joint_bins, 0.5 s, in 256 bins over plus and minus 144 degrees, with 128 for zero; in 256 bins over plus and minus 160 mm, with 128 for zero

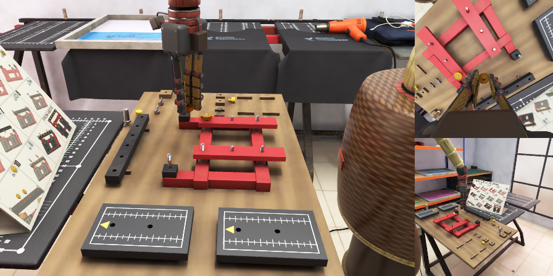R joints -6 12 35 94 -1 38 -149, 564 50 152, 1 -1 -100, 42 91 -1, 25. Torso joints 261. Camera 370 729 461, 18 -85 -50, -98 -21 -1

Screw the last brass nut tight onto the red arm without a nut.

122 125 130 132 128 125 115 30 128
